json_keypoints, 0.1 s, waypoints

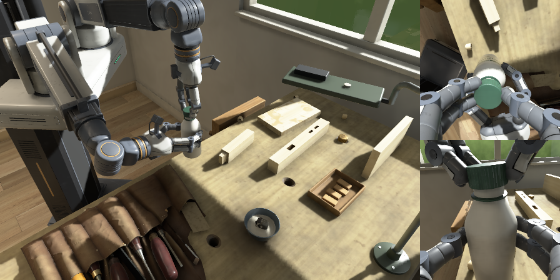R 496 -323 147, 69 70 -19, 71 -70 1, 46, tips 0 -30 145, 12 33 147, -12 33 146. L 500 -323 223, 0 0 -100, 44 -90 1, 22, tips 0 20 144, 12 -18 146, -12 -21 147. Camera 599 -995 680, -5 77 -64, 100 7 0
{"right": {"points": [413.5, -406.8, 169.8, 472.4, -299.6, 146.9, 519.7, -345.8, 147.4], "thumb": [0.0, -30.4, 144.8], "index": [11.5, 32.7, 146.5], "middle": [-11.5, 33.0, 146.2]}, "left": {"points": [499.7, -322.4, 342.7, 509.4, -341.9, 222.8, 491.0, -304.0, 222.6], "thumb": [0.0, 19.8, 144.4], "index": [11.5, -17.9, 146.4], "middle": [-11.5, -21.0, 147.0]}}

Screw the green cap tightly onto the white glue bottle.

{"right": {"points": [413.0, -407.0, 169.5, 476.8, -304.6, 146.6, 514.3, -341.2, 147.0], "thumb": [0.0, 2.1, 131.1], "index": [11.5, 3.9, 137.6], "middle": [-11.5, 4.2, 137.3]}, "left": {"points": [500.8, -323.1, 336.7, 506.2, -335.2, 216.7, 494.2, -310.5, 216.8], "thumb": [0.0, -11.1, 127.5], "index": [11.5, 5.9, 135.7], "middle": [-11.5, 8.1, 134.0]}}
